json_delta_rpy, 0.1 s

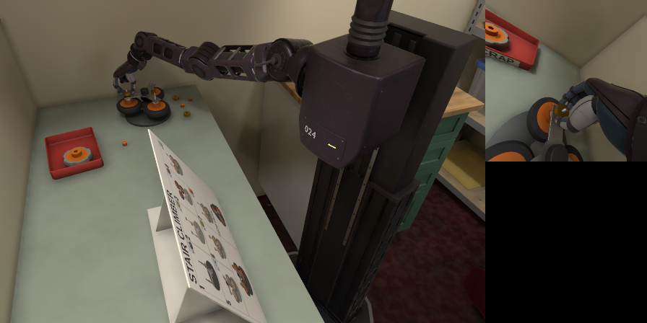R 267 -757 106, 0 1 -100, 78 -62 -1, 18, tips 13 23 104, 21 55 105, 5 54 104, -8 34 52, -17 33 47. Base. Camera 629 372 746, -47 -60 -65, -80 61 2

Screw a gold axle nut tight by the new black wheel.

{"arm": {"rotation": {"roll": -0.4, "pitch": 0.0, "yaw": -0.3}, "grip": 0.04, "ring": {"ring_x": 0.1, "ring_y": 0.1, "ring_z": -1.1}, "little": {"little_x": -0.6, "little_y": 0.0, "little_z": -1.2}}}
